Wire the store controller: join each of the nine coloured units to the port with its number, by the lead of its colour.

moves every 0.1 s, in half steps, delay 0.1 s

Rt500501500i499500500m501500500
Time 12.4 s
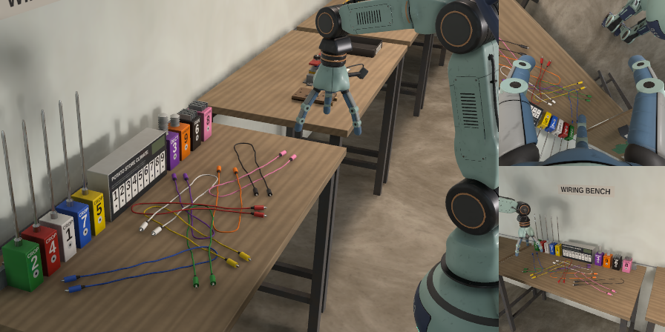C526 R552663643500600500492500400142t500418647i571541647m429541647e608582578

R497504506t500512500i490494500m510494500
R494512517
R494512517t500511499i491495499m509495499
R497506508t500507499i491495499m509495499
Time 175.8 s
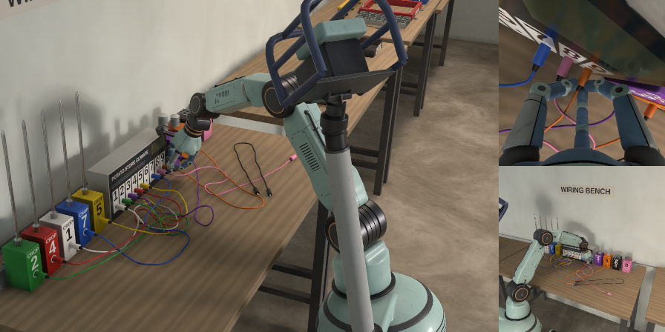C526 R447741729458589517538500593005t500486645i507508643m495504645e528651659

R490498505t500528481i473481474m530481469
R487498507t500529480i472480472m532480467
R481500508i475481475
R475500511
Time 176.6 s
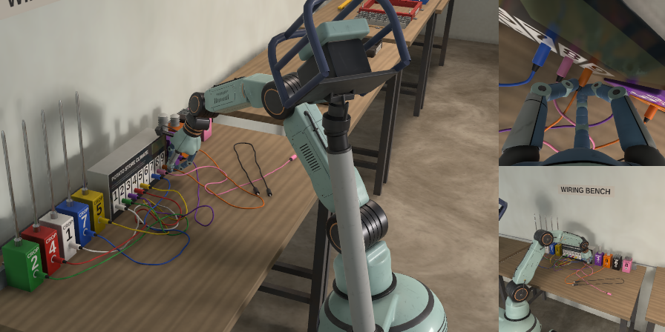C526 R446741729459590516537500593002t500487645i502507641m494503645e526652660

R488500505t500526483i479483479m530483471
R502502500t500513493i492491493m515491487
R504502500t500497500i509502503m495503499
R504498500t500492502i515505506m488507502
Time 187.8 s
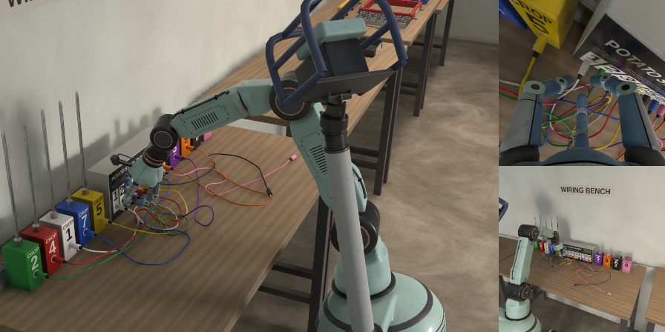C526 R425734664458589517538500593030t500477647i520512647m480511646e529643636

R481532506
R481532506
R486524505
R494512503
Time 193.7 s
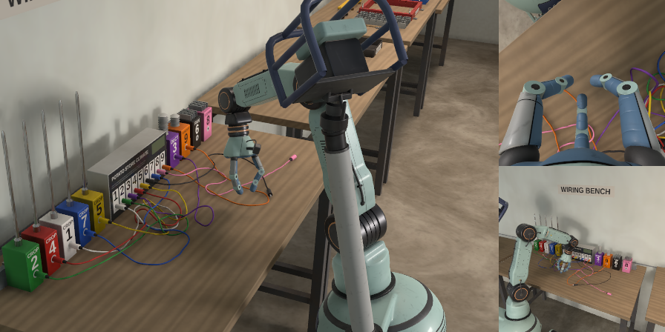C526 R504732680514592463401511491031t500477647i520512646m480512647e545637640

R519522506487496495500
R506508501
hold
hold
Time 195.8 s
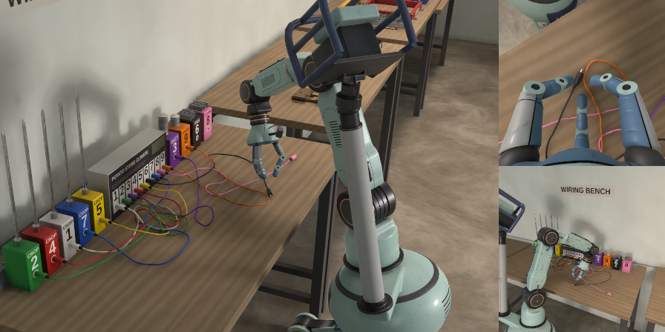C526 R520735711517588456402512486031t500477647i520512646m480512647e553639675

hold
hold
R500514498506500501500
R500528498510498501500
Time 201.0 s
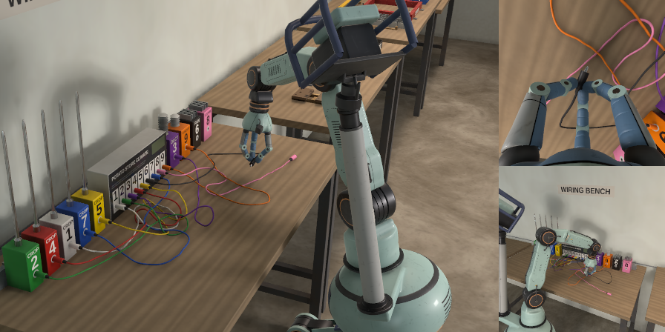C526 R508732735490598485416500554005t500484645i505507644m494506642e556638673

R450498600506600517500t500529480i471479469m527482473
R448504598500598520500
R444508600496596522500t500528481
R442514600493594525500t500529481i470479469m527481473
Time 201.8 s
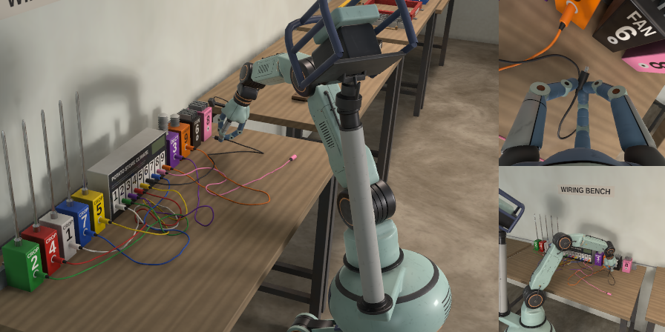C526 R482735778461591515538502592005t500485645i505507644m495506642e547650694

R471520527497516508500
R483512510t500527483i472480473m526483476
Rt500522487i478483480m520486483
Rt500520489i479484482m519486485
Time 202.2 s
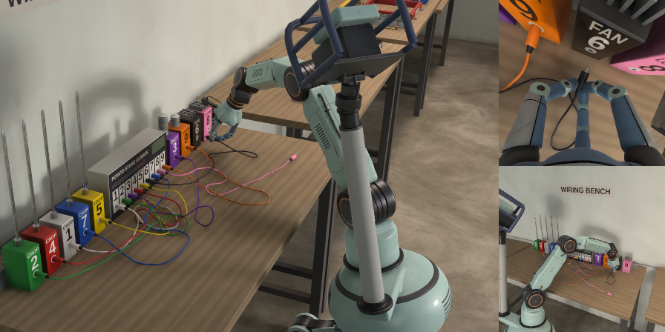C526 R477739784458589517549507587005t500485645i505507644m495506642e543655700

hold
R498502500t500521488
R490502503497498494500
R483502506497498486500
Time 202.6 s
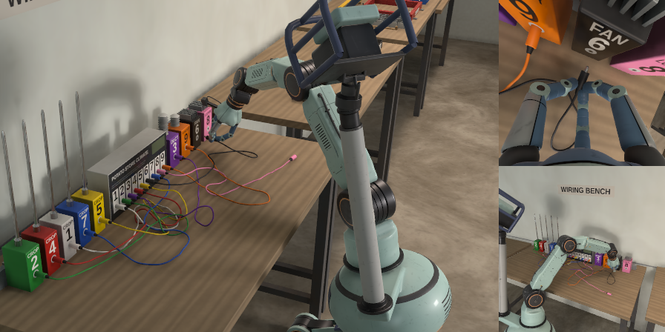C526 R476739784458589517549506587005t500485645i505507644m494506643e543655700

R481504506494498483500
R481504506494498483500
R485504508
R488502505
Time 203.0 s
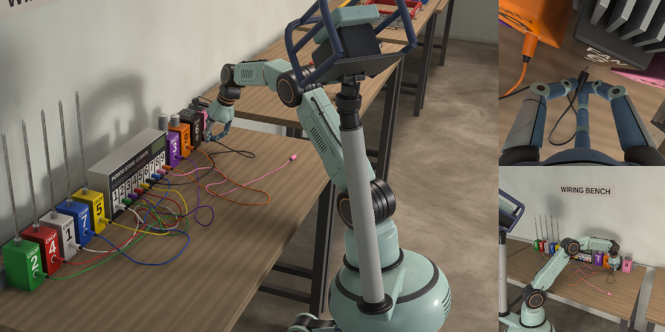C526 R472740785469594513548504588005t500485645i505507644m494506643e539662705

R488500503
R488500503
R486500505
R488500505
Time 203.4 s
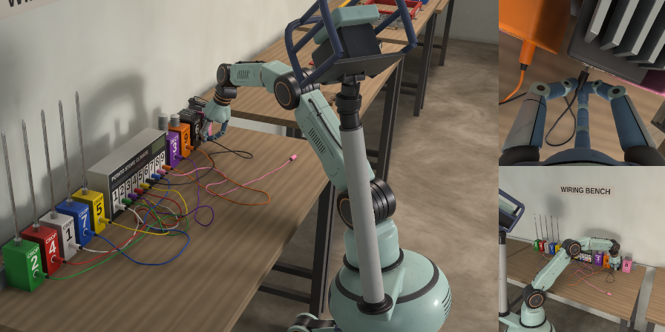C526 R470740786469594513548504588005t500485645i505507644m494506643e537664706

R490500503t500524485i476482477m523485480
Rt500527483i473480473m526483476
Rt500529480i471479469m529481472
hold
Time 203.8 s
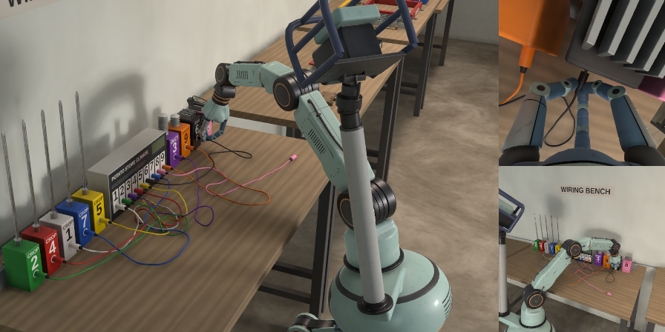C526 R469740786469594513548504588005t500485645i504507644m494506643e536665707

R494502503
R490502505
R485500508
R481500508
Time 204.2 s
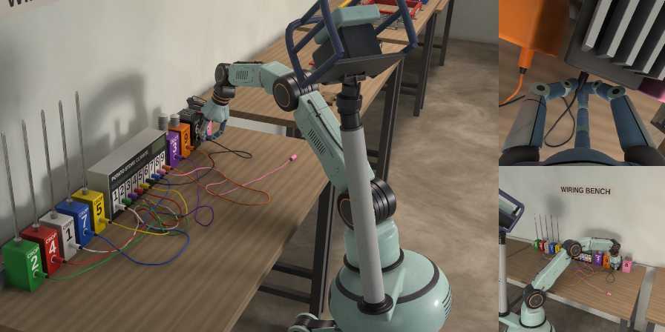C526 R469740786469594513548504588005t500485645i504507644m494506643e536666707

R481502508
R483502506
hold
hold
R494502503500498498500t500526483i475481474m527483476
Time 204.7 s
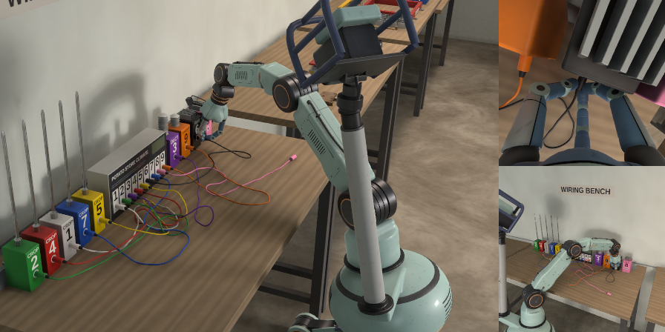C526 R468740787468594513548504588005t500485645i503507643m493506643e536667708

R502500500t500514492i488489489m513490490
R504498500t500499500i507500500m495501501
R504496500t500493502i514505503m487505504
R510482497t500493502i516505503
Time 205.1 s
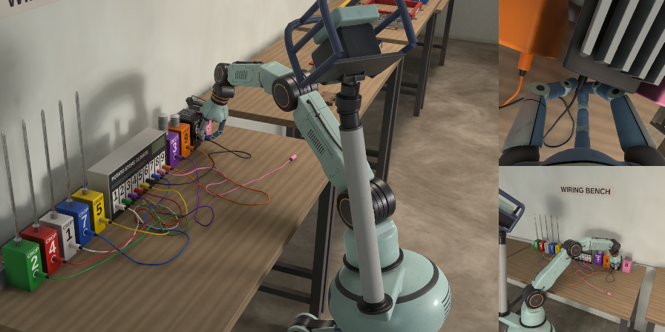C526 R468740786469594513548504588008t500483645i506508644m492507643e536666707

R517468494500502498500t500492501i518505503m488505503
R539462486500514496500t500496500i515503502m495503501
R564464479500530496500t500499500i504501500m498501500
R586468473500548496500t500501500i498499500
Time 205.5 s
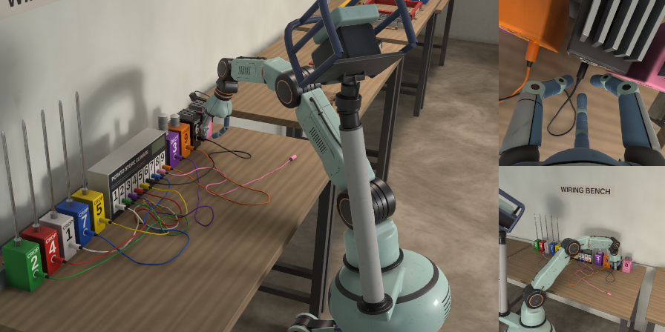C526 R473734785470594514552503586033t500476647i522512647m480511647e539661704

R599478470501562494500
R607488469504570496500
R611494468508574499500
R616498470510576503500i499500500
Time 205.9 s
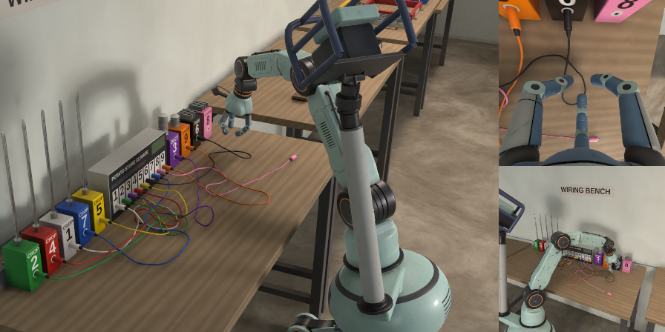C526 R498729778483594528587501549031t500477647i521511647m480511646e551644685

R618504470513576507500
R618512470513576509500
R616516470513572511500
R612526472513564513500
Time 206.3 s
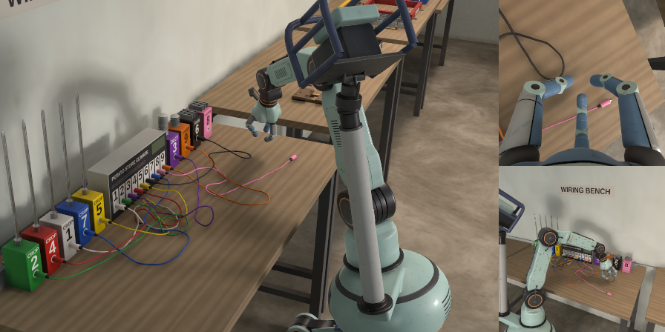C526 R520730773496591541600504501031t500477647i520511647m480511646e557638675

R602534475511556511500
R573536484505538506500
R539534492498520500500
R516522496
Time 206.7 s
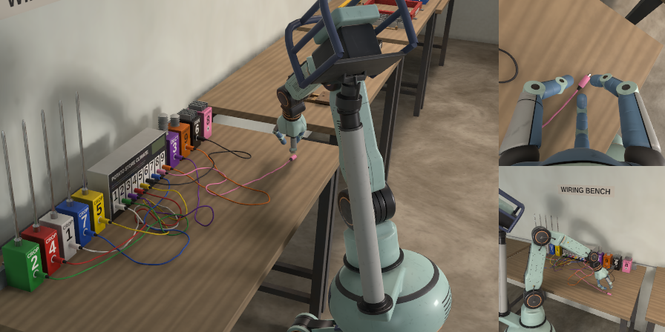C526 R543737768507588547591513462030t500477647i520512647m480511646e561636668

R504506500498502498500
hold
hold
R498514500
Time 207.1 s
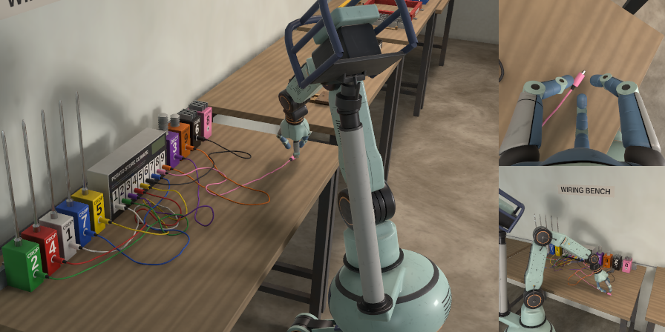C526 R544739768508588546591512460030t500477647i520512647m480511646e561636669

R498526500
R498528502
R500524500
R500520500
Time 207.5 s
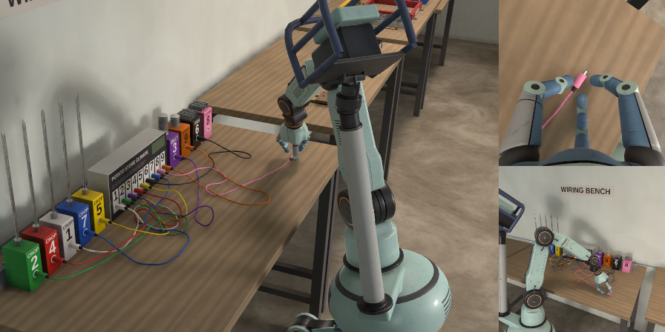C526 R543743768509589546591512460030t500477647i520512647m480511646e560637671

R500516500t500505500i495497500m504498500
R500516500
R500516500t500505500i495497500
R500514502t500505500i495497500m501499502
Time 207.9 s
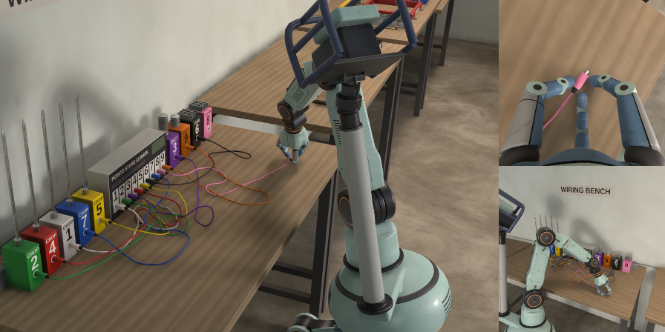C526 R543747767509589546591512460020t500481647i516509647m487508645e559637674

R500514502t500501500i495497500m499499503
R502516502t500499500i495497500m498499503
R502516502t500503499i497498499m495501503
R502516504t500509497i496497497m495501502
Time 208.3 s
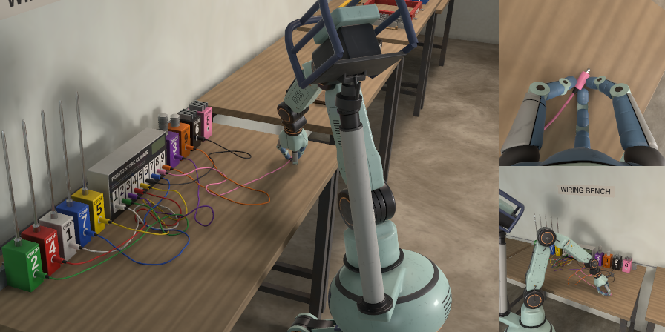C526 R543748767508588546591512460012t500480647i512507647m494505643e558638674

R502518504t500512495i492495494m498499500
Ri490494494m502497499
R504518502
hold
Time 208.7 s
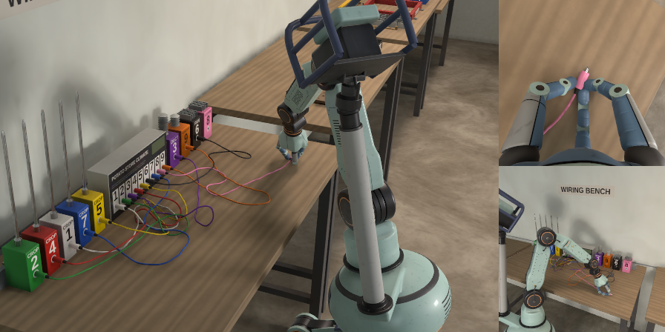C526 R543748768508588547591513460009t500483646i509507645m495506642e558638674

hold
Rt500518492i484489489m510491493
Rt500528484i473483476m521485482
R506510501t500533479i469480469m526482475
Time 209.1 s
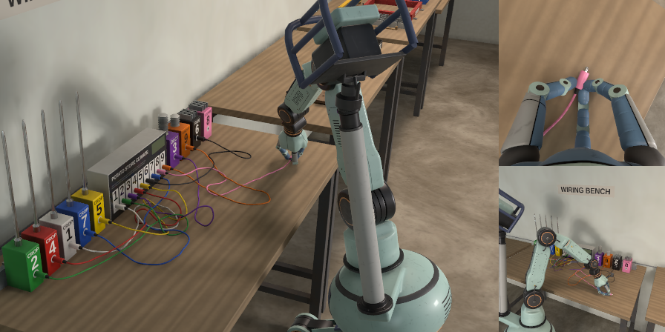C526 R543748768507588547591514460007t500483646i507506644m495506642e558638674

R506500501
R506478499i470480469
R500454502500498498500
R481440512502488498500t500525484i475482476m521483481
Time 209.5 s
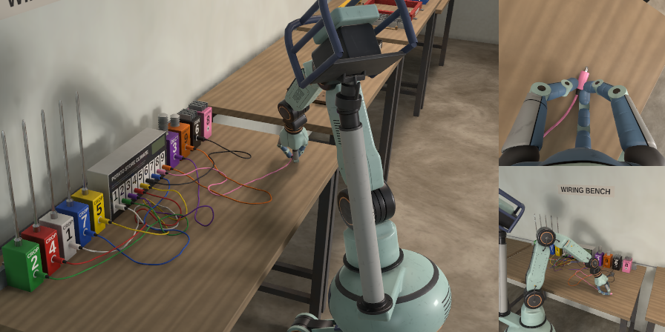C526 R543745768508588546591512460006t500486645i506507644m496507642e559637673

R460442526502476496500t500522488i479484482m516485486
R434454545497460492500
R412466561491444489500
R404480566487434489500t500524486i477483479m518485484
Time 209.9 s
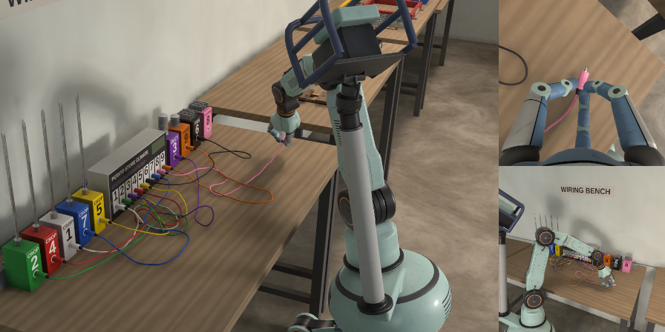C526 R530733777500589545599506488006t500485646i506507644m496507642e558638676

R404490564487428493500t500526483i474481475m522483480
R406496564492424497500t500529481i471480471m524481476
R406502564494422501500t500530479i470479469m526480474
R408510562498422504500
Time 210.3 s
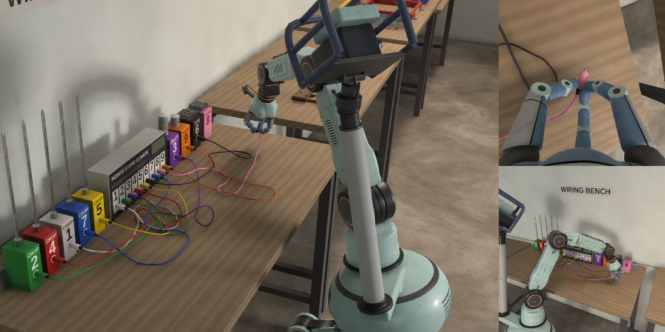C526 R511732789484593534593503536006t500486645i506507644m496507642e553644689

R410516560503422510500
R417522555505430512500t500529480
R427526548507440511500
R447526534507460509500
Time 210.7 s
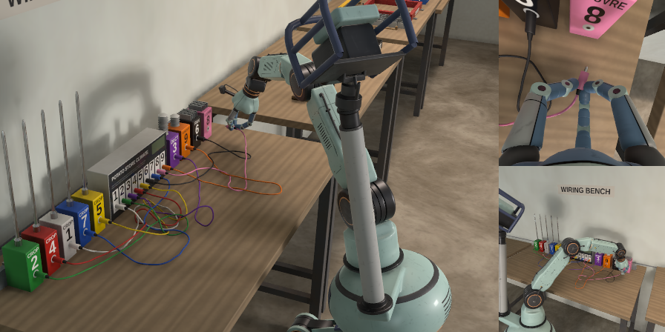C526 R491736801464591521561506579006t500486645i506508644m496508642e547658707

R468522519505480508500
R485512508500492504500t500527483i472480472m523481477
R494504503500498502500t500522487i478483479m518485484
Rt500521488i479483481m517485486
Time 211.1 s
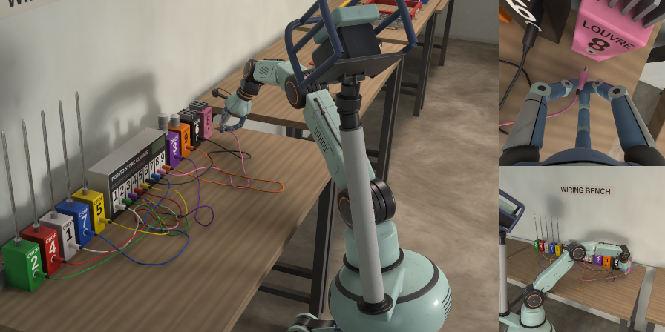C526 R484739804458589517548506587006t500486645i506508644m496508642e545667715

hold
R500500500
R486506503500502502500i479484481m517485485
R475510507500502504500
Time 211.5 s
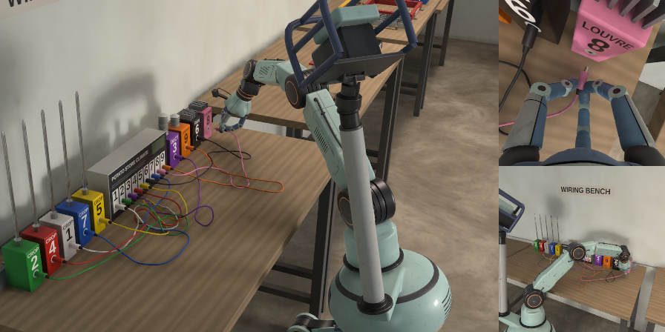C526 R483740804457589518549506587006t500486645i506508644m496508642e544667715

R477508506
R484502506
R488500505
R488500505
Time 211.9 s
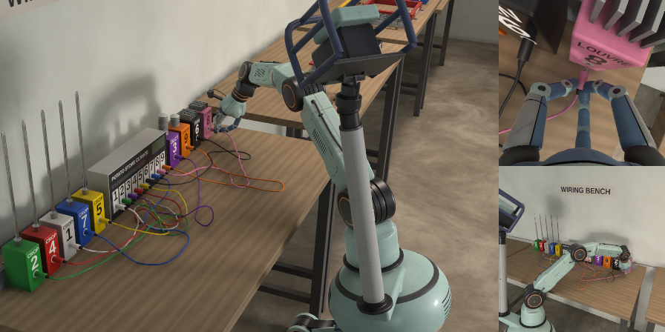C526 R479740806456588518549507587006t500486645i506508644m496508642e543670716

R488502505
R486500505
R484502506t500524485i476482477m520483481
R483502506t500527483i473480473m523482478
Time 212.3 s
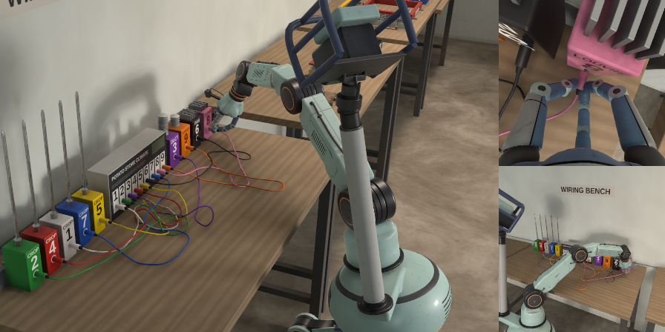C526 R477741807456588518549507587006t500486645i506508644m495508642e542672717

R481502506t500529480i470479469m526480473
R481502506
R480504504t500529480m526480474
hold
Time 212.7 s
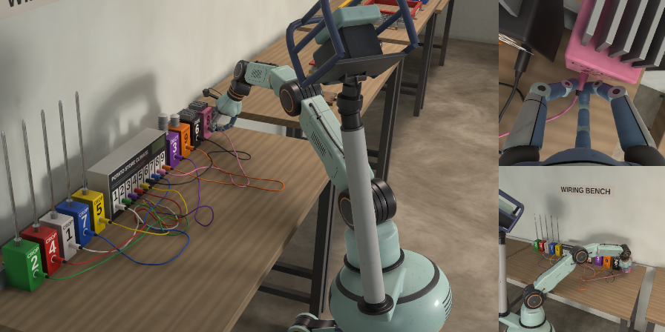C526 R476740807457588518549507587006t500486645i505508644m495508642e541674719

hold
R494502503t500516492i484488487m515489489
R502500500t500499500i500499500m501500500
R504500500t500498500i502501500m498501500
R504498500t500500499i499500500m499500500
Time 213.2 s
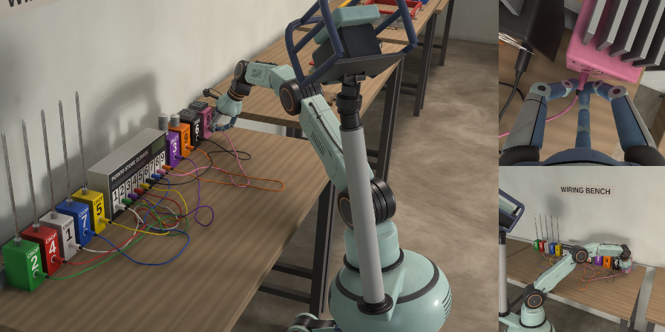C526 R476740807456588518549506587007t500486645i506508645m495508642e541673718

R508484497t500499499i500500499m498500500
R517468490t500500499m499500500
R536454474498502500500t500494501i509503500m493502502
R550448459498502498500t500493502i512504502m490503503
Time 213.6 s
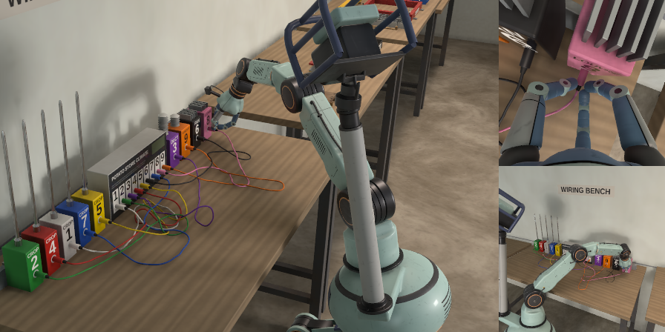C526 R478737806456588518549507587011t500484645i507509645m492509642e543670716

R562442441496500498500t500482502i522509502m479509504
R569440427496498498500t500484501i518508502m481508503
R572440420i513506500
R572442418t500495500m493503500
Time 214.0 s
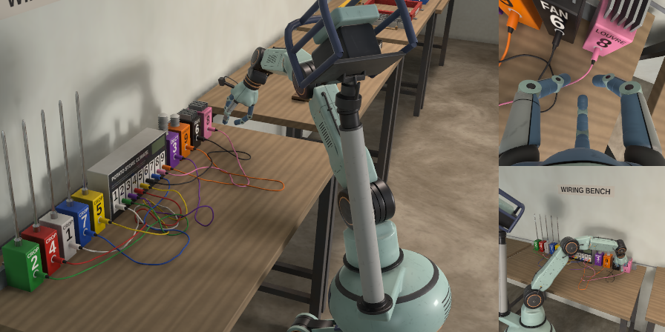C526 R491724794456588517549508587044t500468647i525516647m476515646e550654703

R570446418500498500500i503501500
R564450423m498501500
R548462443500500500500
R532474462502502500500
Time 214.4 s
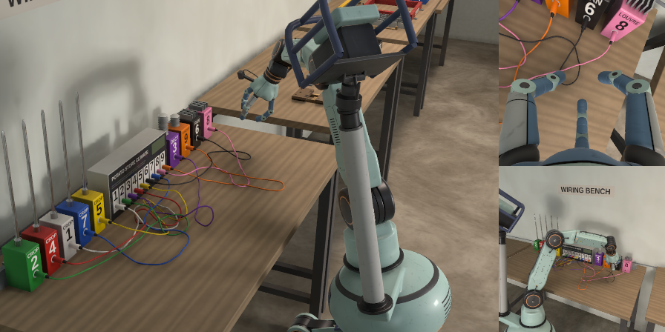C526 R507712776456588517549508587057t500463647i531519646m469518646e558640683

R514488482
R504496496
hold
hold
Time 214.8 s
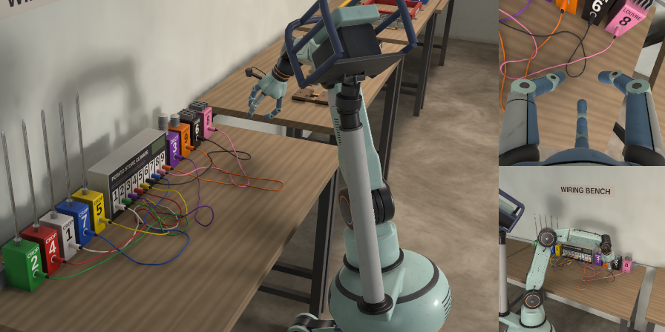C526 R511709771456588519550507587058t500463647i532519647m468519647e560638676

hold
hold
hold
hold
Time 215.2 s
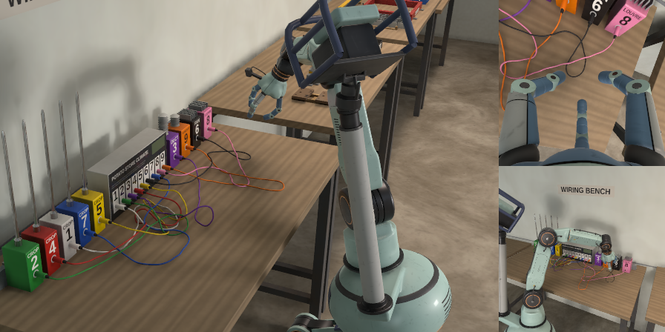C526 R511709771456588518549507587058t500463647i532519647m468519647e560638677

hold
hold
hold
hold
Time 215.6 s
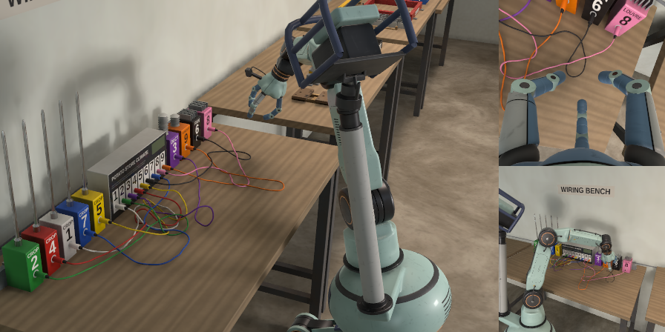C526 R511709771456588518549507587058t500463647i532519647m468519647e560638677

done
